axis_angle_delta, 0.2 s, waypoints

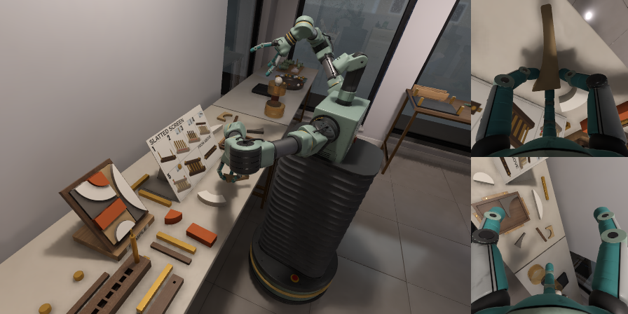R 457 -63 482, 60 23 -77, 69 -62 36, 142, tips 0 -82 147, 71 41 147, -71 41 147. L 339 347 70, 0 0 -100, -97 23 0, 34, tips 0 25 146, 22 -13 146, -20 -12 146. Base. Camera -120 1146 827, 40 -72 -57, -83 -54 11

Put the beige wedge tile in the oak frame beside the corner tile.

right position: -0.1 0.0 0.0; middle: 0.0 0.0 0.0
left position: 1.7 -2.8 0.5; rotation: -0.02 0.01 -1.00 3.5; gripper: 1.9; thumb: 0.0 -0.4 -0.1; index: -0.6 0.5 -0.2; middle: 0.5 0.2 -0.2
base: 0.0 0.0 0.0
